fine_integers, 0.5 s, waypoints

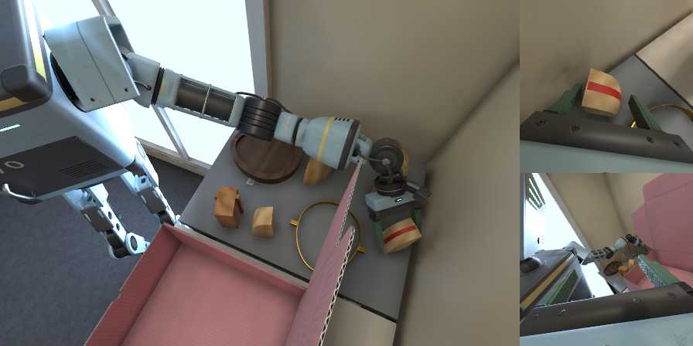R 395 -97 1323, -25 97 -7, 95 23 -21, 110. L 501 749 917, 71 -3 -70, -9 -100 -5, 84. Base. Camera 589 401 1596, -49 12 -86, 34 94 -6
39530,-9720,132296,-11846,-12372,-8353,11000,50111,74886,91719,-28881,1533,-12061,8433,0,0,0

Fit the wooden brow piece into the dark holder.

39565,-9723,132304,-11839,-12323,-8364,11000,50101,74896,91751,-28887,1517,-12137,2833,9,-7,-1
